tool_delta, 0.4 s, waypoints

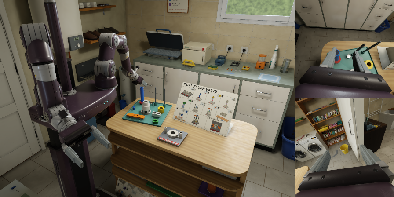R -181 469 538, 73 31 -61, -66 10 -74, 94. L -49 703 1649, 49 68 55, 75 -1 -66, 52. Base. Camera 1746, -1 45 89, 100 1 0

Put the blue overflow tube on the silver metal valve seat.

R500500500500500500500 L496471519505500497500 B500500500
